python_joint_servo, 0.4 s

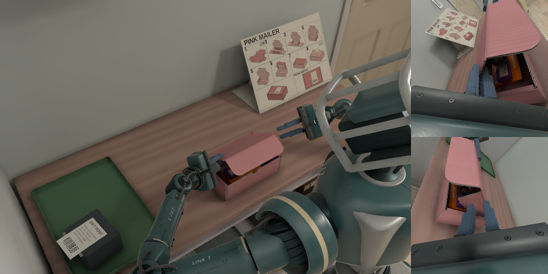R joints 51 73 -65 125 -59 22 -107, 425 -122 143, 38 87 -31, 61 2 79, 16. L joints 50 66 -64 116 -46 25 -123, 453 111 130, 34 -91 -26, -59 1 -81, 5. Torso joints 371. Base. Camera -245 635 1021, 61 -41 -68, -56 -83 0
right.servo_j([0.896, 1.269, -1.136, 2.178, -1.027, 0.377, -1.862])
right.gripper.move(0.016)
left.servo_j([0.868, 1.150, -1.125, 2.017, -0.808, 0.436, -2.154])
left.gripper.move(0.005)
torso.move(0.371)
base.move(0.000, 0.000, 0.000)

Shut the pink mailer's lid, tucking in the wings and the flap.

right.servo_j([1.302, 1.297, -1.310, 2.406, -1.634, 0.735, -0.952])
right.gripper.move(0.000)
left.servo_j([0.846, 1.142, -1.109, 2.008, -0.782, 0.443, -2.179])
left.gripper.move(0.000)
